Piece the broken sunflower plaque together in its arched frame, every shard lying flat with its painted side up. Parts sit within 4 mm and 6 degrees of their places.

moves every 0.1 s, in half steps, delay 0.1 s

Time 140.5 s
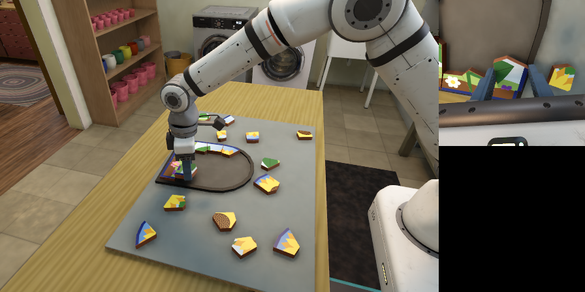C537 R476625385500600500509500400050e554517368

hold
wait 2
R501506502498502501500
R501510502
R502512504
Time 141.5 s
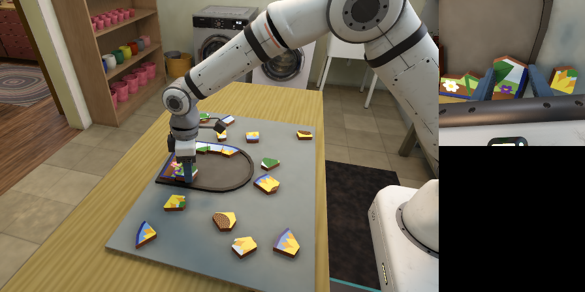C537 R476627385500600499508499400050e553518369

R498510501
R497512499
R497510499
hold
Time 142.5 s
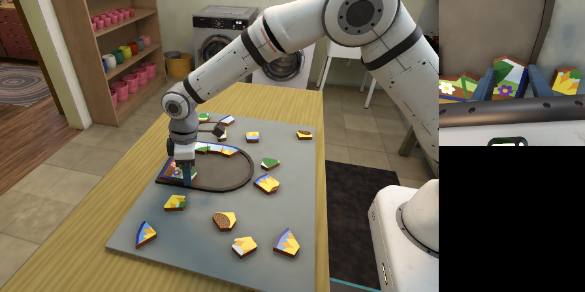C537 R476629385500600499508499400055e552519369

R502500504
R502494504
R503486505
R504476509500498500500
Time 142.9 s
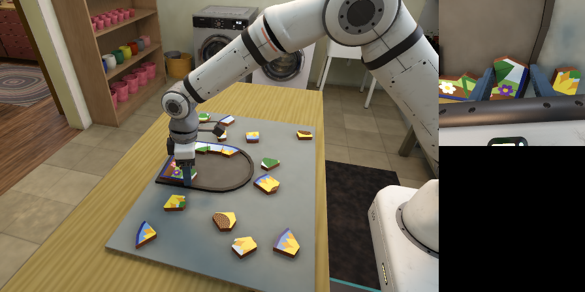C537 R476629385500600499508499400055e552519369

R513472538500490500489
R530474579500480500500
R542480608500472500500
R545488618499470498500
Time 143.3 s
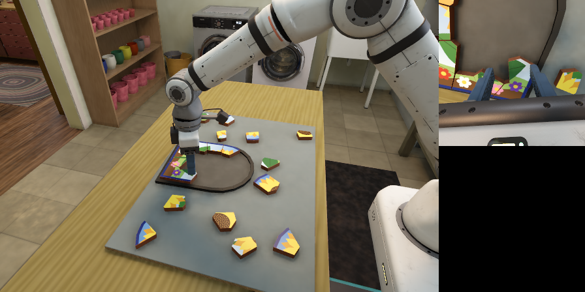C537 R479623393500600500516500401054e556516372

R545494618499470498500
R545500618500470500500
R545504620500468500500
R545506620500468500500
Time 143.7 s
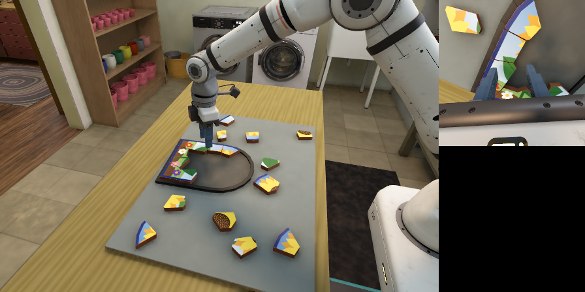C537 R488621417500600499537499407044e560517383

R545512618502470499500
R545518618502470499500
R543520615500470500500
R539524607500472500500
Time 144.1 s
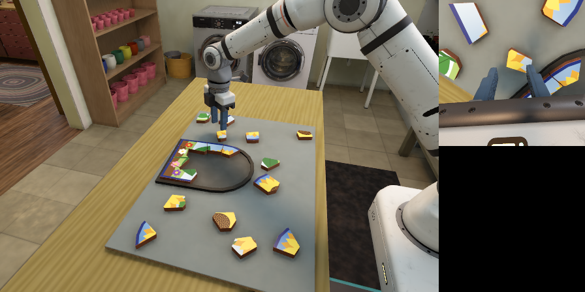C537 R499623445500600499559499420044e564524399

R531524585500478500500
R522520556500486500500
R510514531502492499500
R504506514
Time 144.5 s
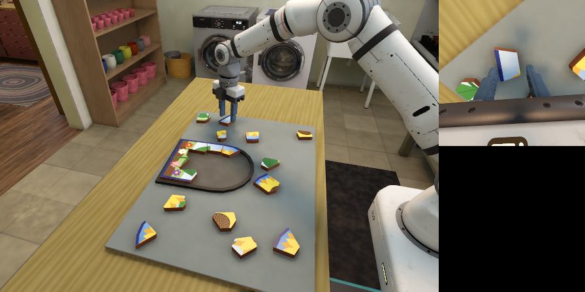C537 R505627460500600498570499428044e565530406

R500504504
hold
hold
R499502503
hold
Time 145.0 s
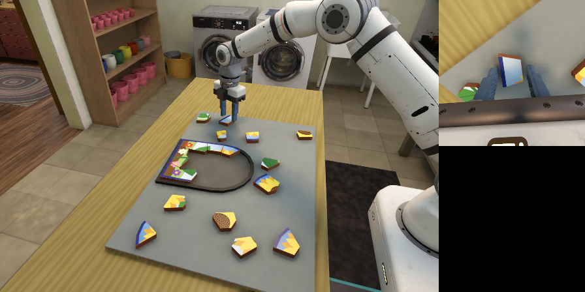C537 R505627461500600499571499429044e565530407

R497502504
hold
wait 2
R499512503
R499522503498498501500
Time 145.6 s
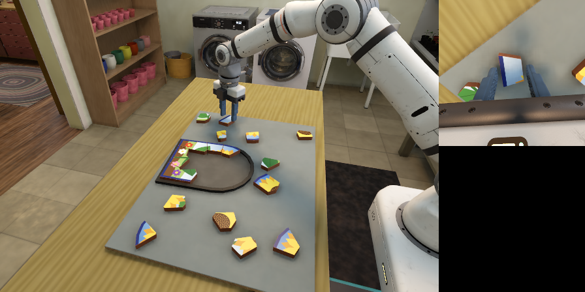C537 R505628461500600499571500429044e565531407

R499520503
R499510503500500500489
hold
hold
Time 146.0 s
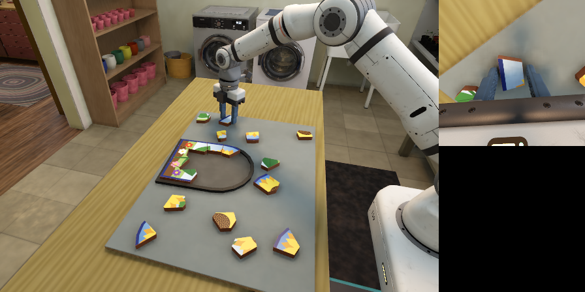C537 R505630461500600499571499430044e564532408

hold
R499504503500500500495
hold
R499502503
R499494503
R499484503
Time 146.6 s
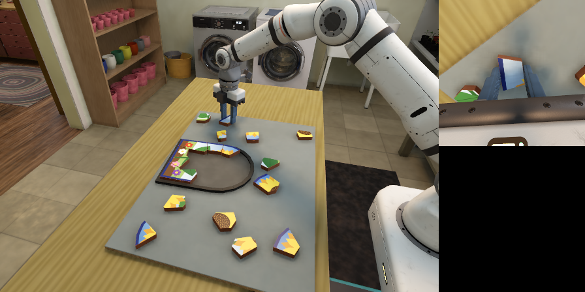C537 R505630461500600499571500430035e564532407

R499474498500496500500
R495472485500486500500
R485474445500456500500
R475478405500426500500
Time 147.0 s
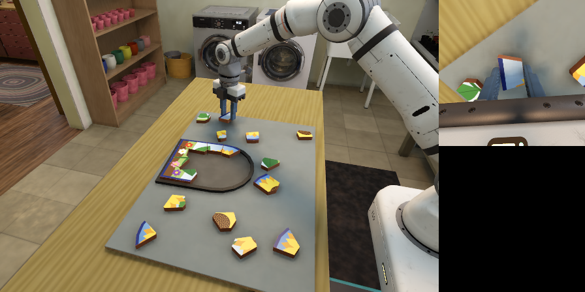C537 R504625458500600499577500436036e565527403

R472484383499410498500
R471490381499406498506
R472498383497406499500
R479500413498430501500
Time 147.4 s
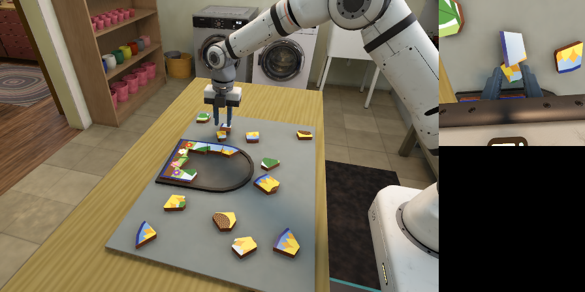C537 R498621434500600500600500495031e564517389

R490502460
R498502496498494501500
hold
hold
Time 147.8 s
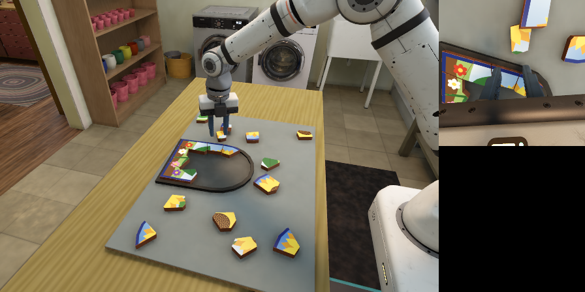C537 R496621425500600499598500518032e564516387

R504502509496502502511
R508502521493504503500
R512502539486510504500
R515502555478516506500
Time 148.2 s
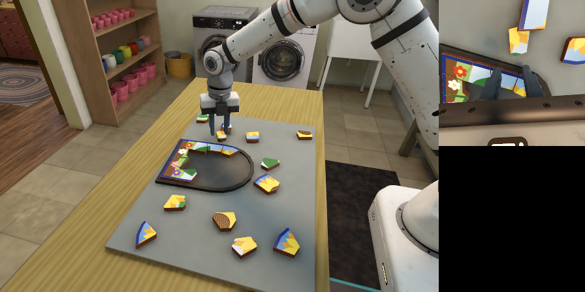C537 R497621427499600497599502517035e565516388

R518506567474518506500
R519506573472518506500
R517512569471518505500
R516518563473516504500
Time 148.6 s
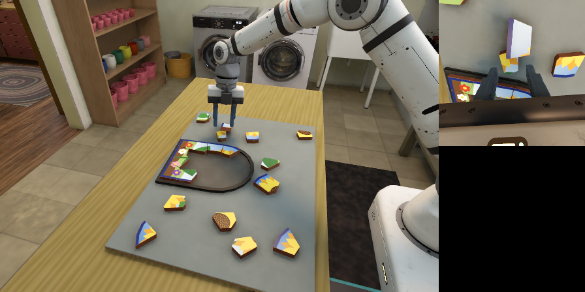C537 R501621441492597478600508502043e567526404

R512522545481512502500
R506518528490508502500
R502510514
hold
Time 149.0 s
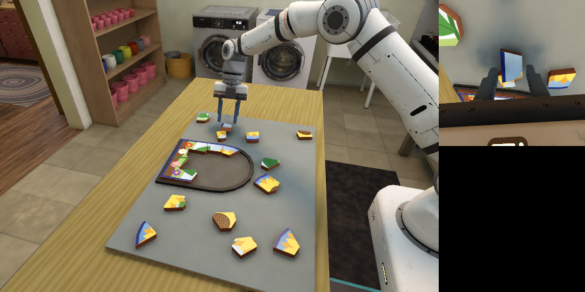C537 R503625449488594467599510493043e567532411

hold
hold
R496518500
R493532499
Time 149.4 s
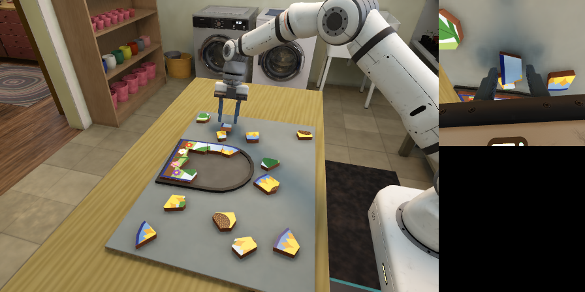C537 R504625450488594467599510493043e567532411

R496528500
R498514501500500500488
hold
hold
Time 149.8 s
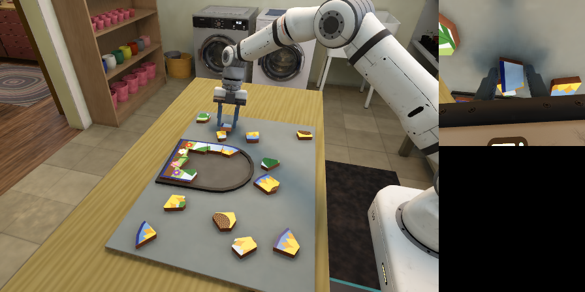C537 R503629449488594467599510493043e566534411

hold
hold
R500494504
R499484503500500500496
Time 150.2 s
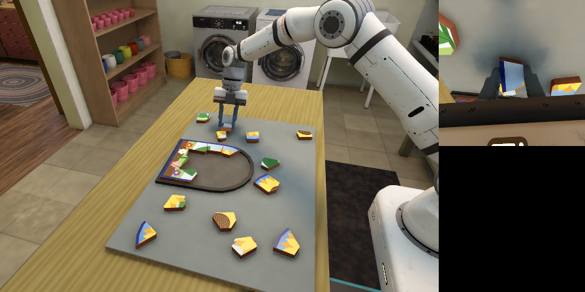C537 R503629449488594467599510493035e566534411

R497474499501498502500
R494470487504490503500
R486472456510470506500
R476478421516452510500
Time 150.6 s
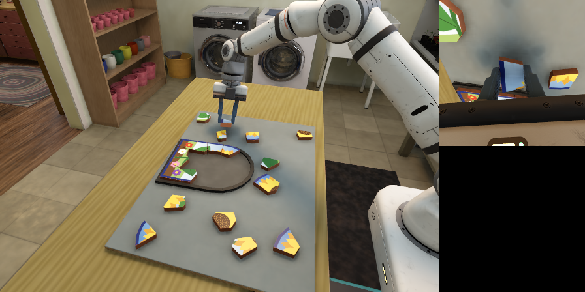C537 R502623445489595469599513503035e567529407

R474486402520442510500
R473490400520438510500
R473496400519436509500
R470500399519436507500
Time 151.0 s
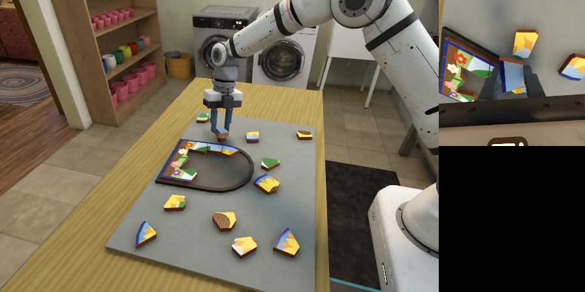C537 R496620423493598480587516547035e565517391

R472504398518436505500
R473508400517436503500
R473510400516436501500
R471512401513436500500
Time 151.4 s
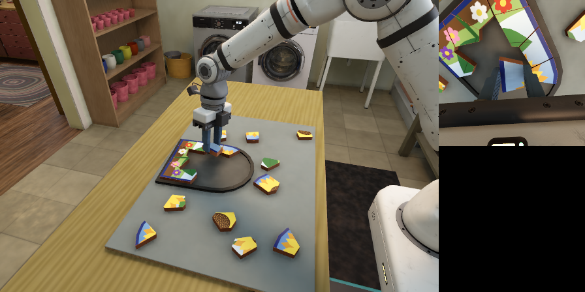C537 R491621404497599489559511580035e564513381

R472514407513440499500
R477516418512448497500
R483516440508462498500
R492512464504476498500
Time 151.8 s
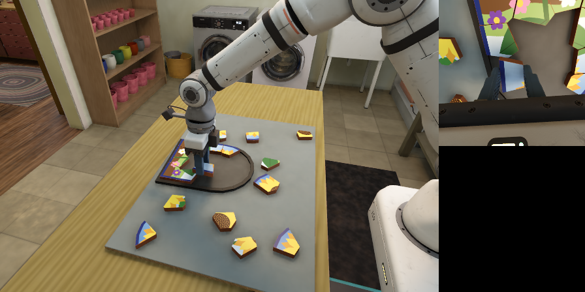C537 R486624385500600498522501597035e560512369

R496508486
R499504498500498500500
hold
hold
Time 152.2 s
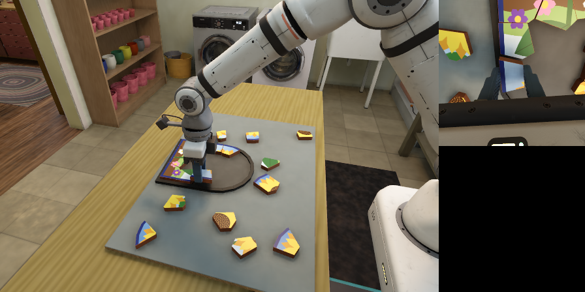C537 R485625382501600500515500599035e559512366

hold
hold
R501504502
R502508504500502500500
R504512503500504500500
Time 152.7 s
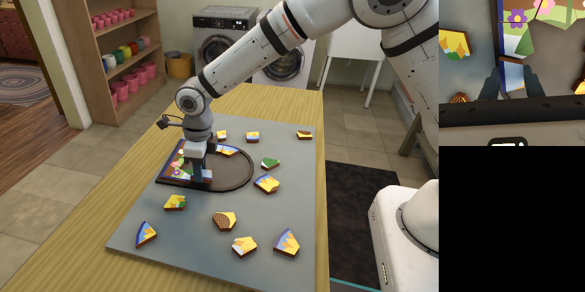C537 R485625382501600500515500599035e559512366

R502512504
R502512504
R500512504
R500512504
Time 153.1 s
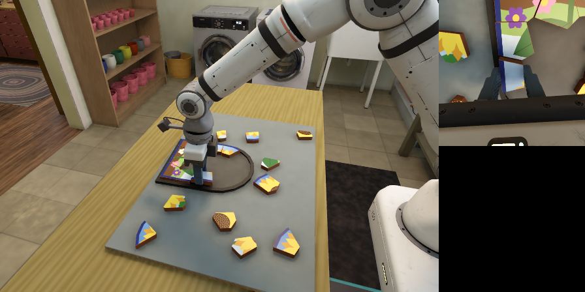C537 R485627382501600500517500599035e558513366

R500510504
R499510503
R499510498
R499508498
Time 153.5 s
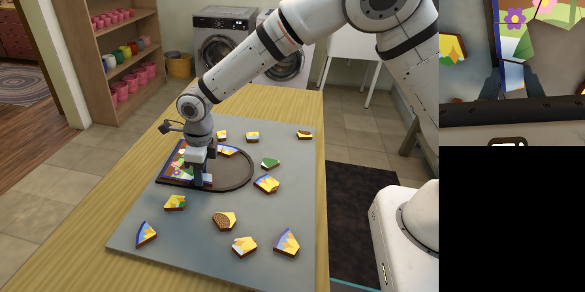C537 R485629382501600500517500599035e557514367

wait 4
R501504502
hold
hold
R501504502500500500510
R501504502500500500505
hold
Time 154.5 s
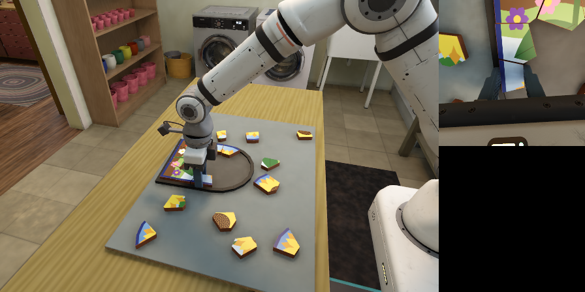C537 R485630382501600500517500599035e557514367

hold
R501500502
R501494502
R503484505
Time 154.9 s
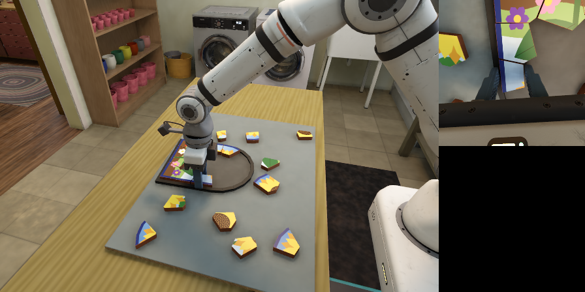C537 R485630382501600500517500599040e557514367

R507474510
R522470532500496500516
R548472564500490500500
R566480588498486501500
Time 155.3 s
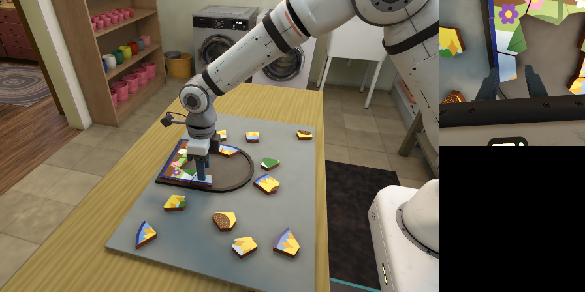C537 R488624386501600500515500599040e560511367

R575488598498484501500
R575496598499486498500
R573502598501486497500
R573508598502486499500
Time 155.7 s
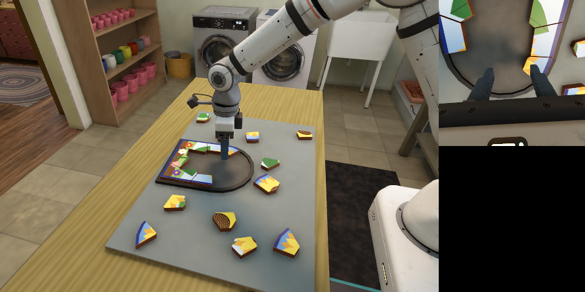C537 R505621408501600499503501600056e571507377

R573514598500484500500
R570520593500486500500
R565524587500488500500
R553524570502490499500
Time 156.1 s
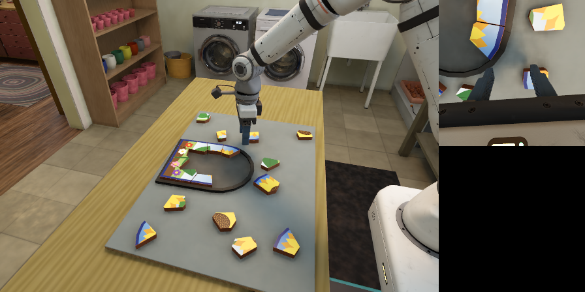C537 R520624427500600499493501600056e576508387

R534522548502492499500
R516516525
R505508511
hold
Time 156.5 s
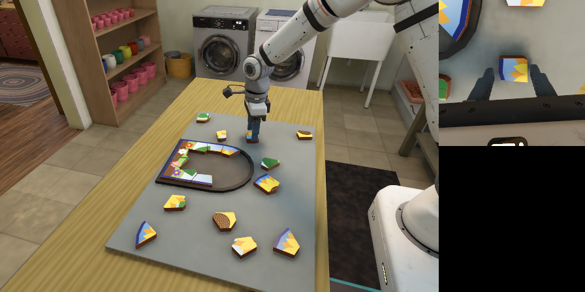C537 R525627434500600500489500599056e577509391

hold
hold
hold
R499514503
R499524503
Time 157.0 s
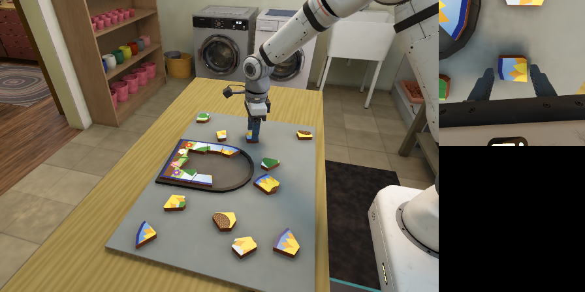C537 R525627434500600500489500599056e577509391

R499522503497500499500
R499512503
hold
hold
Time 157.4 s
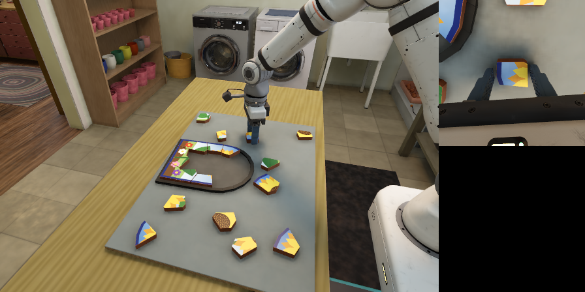C537 R525631434500600499489501599056e575511392

R501502502500500500488
hold
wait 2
R499502503
R499494503
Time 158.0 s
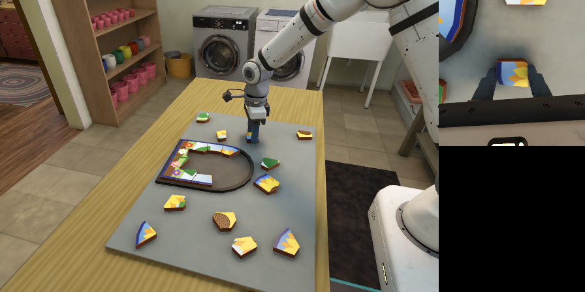C537 R525631434500600499489501599047e576511392

R498484501500500500496
R498474496
R494472487
R479474459
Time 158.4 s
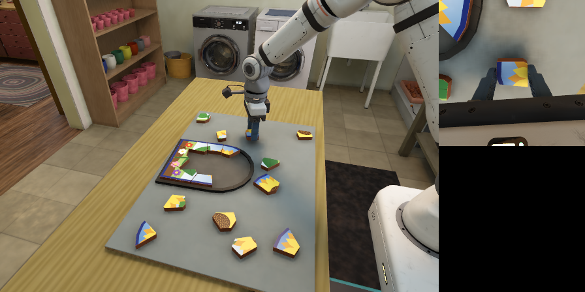C537 R524626433500600499489501599047e577509391

R461478427
R452486408500498500500
R451492406
R452498408
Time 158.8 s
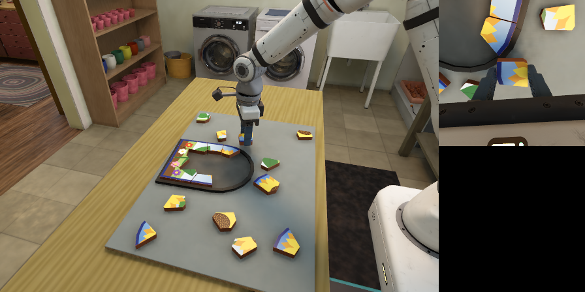C537 R515622415501600500489500599047e575505380

R451502406
R453508405
R452510408
R455512413
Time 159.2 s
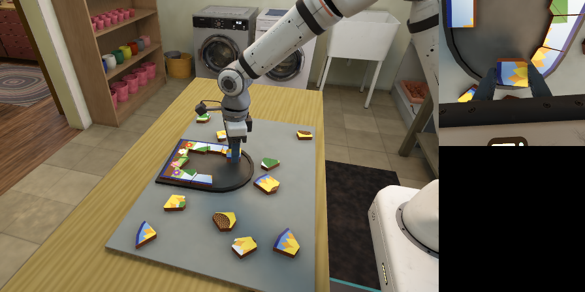C537 R505623395501600500489500599047e571505371

R459512422
R472512445
R483510468
R492508488
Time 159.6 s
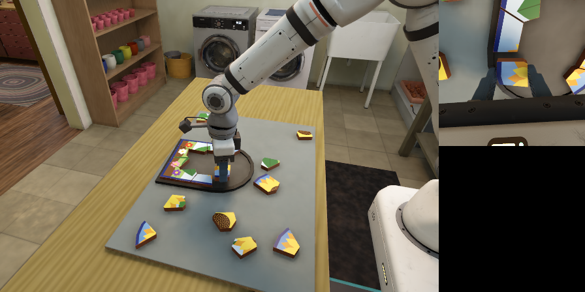C537 R499625382501600500489500599047e567506365

hold
R501502502
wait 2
R502506504
R502508504
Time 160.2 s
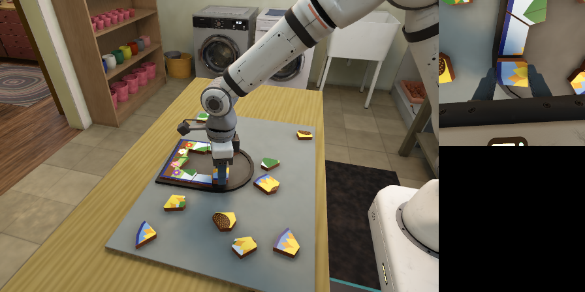C537 R498625381500600499489501599047e567506365

R502510504
R501512502
R500514504
R500512504
